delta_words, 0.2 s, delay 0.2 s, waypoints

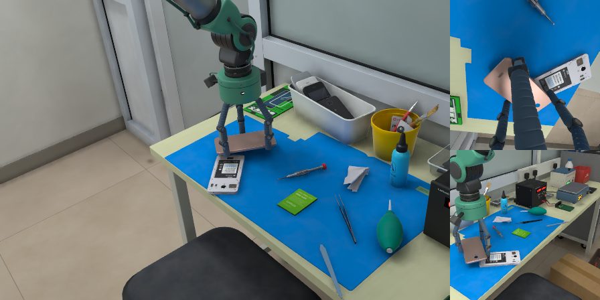R -21 672 1044, 0 100 0, 11 0 -99, 105. Camera 710, -6 55 83, 99 11 0

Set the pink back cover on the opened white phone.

R left 9 up 1 near 21 ccw 19 close 3
